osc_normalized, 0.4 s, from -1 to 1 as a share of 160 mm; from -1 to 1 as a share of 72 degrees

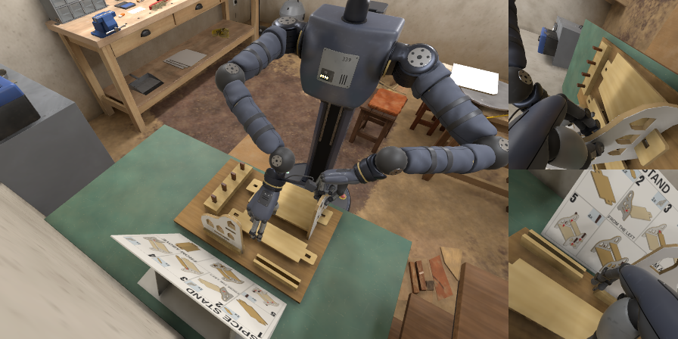R 642 18 920, 1 0 -100, 100 -3 1, 89, tips 15 -5 124, 23 99 126, 6 98 126, -10 40 66, -22 39 59. L 512 148 986, 48 -5 -87, 6 100 -2, 2, tips 15 -38 124, 24 -56 125, 7 -56 125, -10 -41 57, -21 -38 54. Base. Camera 980 189 1653, -54 -33 -77, -51 86 -1

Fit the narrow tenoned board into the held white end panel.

[-0.001, 0.002, -0.240, 0.000, 0.000, 0.000, -0.86, 0.000, 0.000, 0.000, 0.000, 0.000, 0.000, 0.000, 0.000, 0.000, 0.000, 0.000, 0.000, 0.000, 0.000, 0.000, 0.000, 0.000, 0.000, 0.000, 0.000, 0.000, 1.00, 0.000, 0.000, 0.000, 0.000, 0.000, 0.000, 0.000, 0.000, 0.000, 0.000, 0.000, 0.000, 0.000, 0.000, 0.000, 0.000, 0.000, 0.000]
